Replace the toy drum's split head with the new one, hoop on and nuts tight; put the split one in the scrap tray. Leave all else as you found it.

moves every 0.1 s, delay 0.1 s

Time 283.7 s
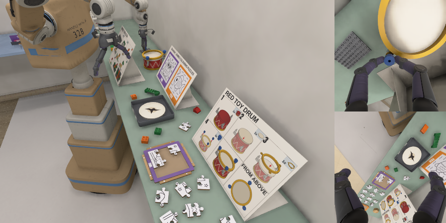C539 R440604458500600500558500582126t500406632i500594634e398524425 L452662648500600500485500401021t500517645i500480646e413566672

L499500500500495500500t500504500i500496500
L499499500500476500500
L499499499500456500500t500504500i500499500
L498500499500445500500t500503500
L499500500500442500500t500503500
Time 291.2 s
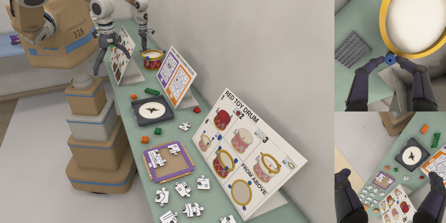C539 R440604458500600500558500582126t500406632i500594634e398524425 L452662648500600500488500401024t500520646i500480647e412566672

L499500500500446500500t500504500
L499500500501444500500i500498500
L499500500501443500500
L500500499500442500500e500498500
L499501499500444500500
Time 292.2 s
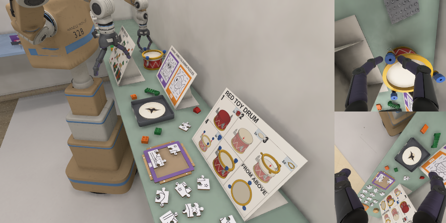C539 R440604458500600500558500582126t500406632i500594634e398524425 L452661648500600500594500534033t500525646i500475647e412569673

L499501500500443500500e501500500
L499501500500443500500
L499500499500444500500
L499501499500443500500
L499501500500443500500
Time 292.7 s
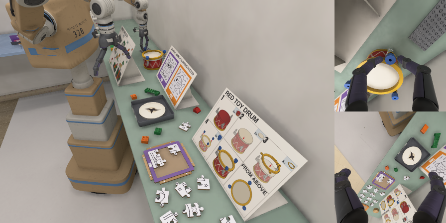C539 R440604458500600500558500582126t500406632i500594634e398524425 L452661648500600500529500596033t500525646i500475647e412569673

L499500500500444500500e500498501
L499500500500443500500
L499500500500443500500
L498501500500442500500
L499501500500442500500
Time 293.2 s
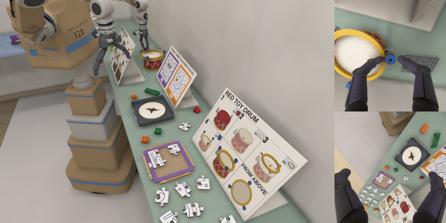C539 R440604458500600500558500582126t500406632i500594634e398524425 L452661648500600500434500575033t500525646i500475647e411570673

L499501499500444500500
L499501499500443500500
L499502500500443500500e500499500
L499502500500447499500
L499501500500467499500
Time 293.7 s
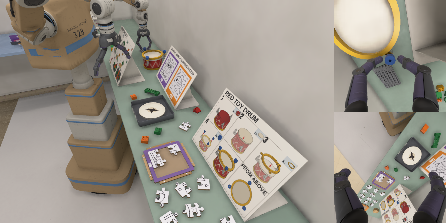C539 R440604458500600500558500582126t500406632i500594634e398524425 L452661648499600500402499481033t500525646i500475647e411571673

L499501500500488500500
L499500500500498500500
hold
Lt500495500i500506500
L500501499
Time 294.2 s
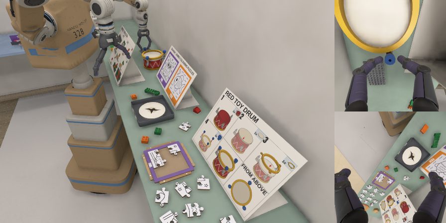C539 R440604458500600500558500582126t500406632i500594634e398524425 L452661648500600500412500453033t500525646i500475647e411571673

L500501500t500495500i500506500
L499501500500501500500t500495500i500506500
Lt500497499i500506498
Lt500492497i500513495
L499501500500504500500t500488495i500519492
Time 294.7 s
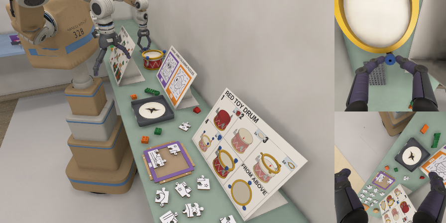C539 R440604458500600500558500582126t500406632i500594634e398524425 L452662648500600500411500454022t500520646i500481647e411571673

L499500500500523500500t500487495i500519492
L499500500500544500500t500487495i500520492
L499500500500554500500
L499500499500556500500e500496500
L499500499500558500500
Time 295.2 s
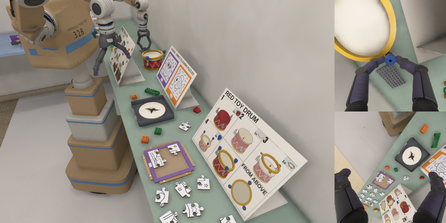C539 R440604458500600500558500582126t500406632i500594634e398524425 L452662648500600500401500514020t500519646i500482646e411571673

L499500499500558500500
L499500500500557500500
L499500500500557500500
L499500500500557500500e502497499
L499500499500556500500
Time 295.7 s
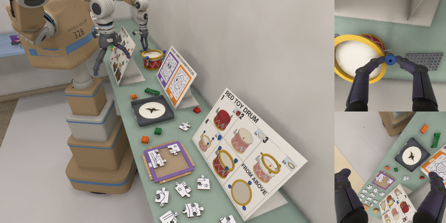C539 R440604458500600500558500582126t500406632i500594634e398524425 L452662648500600500461500592020t500519646i500482646e411571673

L499500499500557500500
L499501500500556500500
L500500499500557499500e501496500
L500500499500558499500
L499500499500557500500
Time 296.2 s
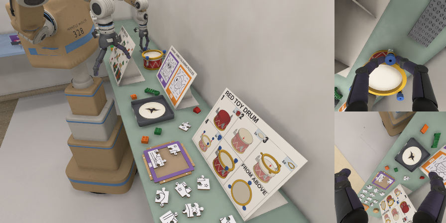C539 R440604458500600500558500582126t500406632i500594634e398524425 L453662648500600500559500581020t500519646i500482646e412569673

L499500500500556500500
L499500500500558500500
L499500500500556500500
L499500499500556500500e502496500
L499500499500557499500
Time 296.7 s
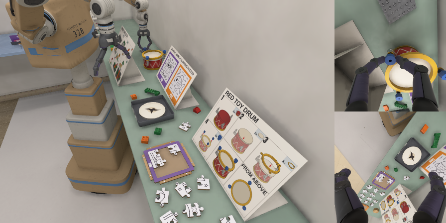C539 R440604458500600500558500582126t500406632i500594634e398524425 L452662648499600500600500493020t500519646i500482646e412569673

L499500499500558499500
L499500500500558500500
L499500500500557500500e501495500
L499500500500556500500
L499500500500557500500
